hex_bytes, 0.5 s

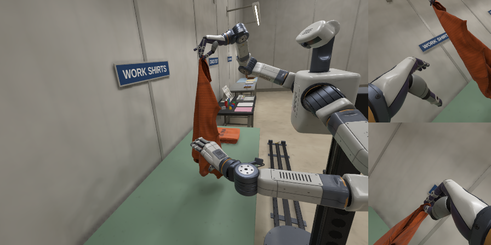R 91 -28 920, -64 76 -3, -76 -65 -3, 0, tips 15 31 123, 21 45 124, 3 43 124, -12 47 121, -28 88 110. L 44 362 599, -42 58 70, 30 82 -49, 96, tips 15 12 123, 21 -106 124, 4 -106 125, -13 -107 122, -28 -104 102. Base. Camera 795, -4 33 94, 99 11 0

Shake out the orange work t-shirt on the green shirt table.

77580880B7FD6C8977FFF800800800800800800800800800800800800800800800800800800800800800000800800800800800800800800800800800800800800800800800800
